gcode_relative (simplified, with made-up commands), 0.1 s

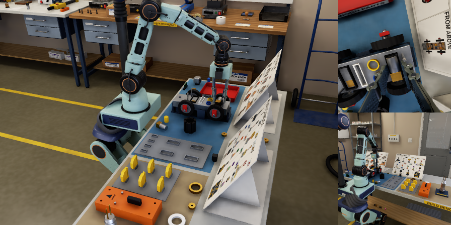R 432 120 104, 0 0 -100, 100 -1 0, 33. Base. Camera 711 -1232 848, -32 80 -51, 93 36 -3

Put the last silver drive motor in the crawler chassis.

G91 G1 X0.0 Y0.0 Z12.7
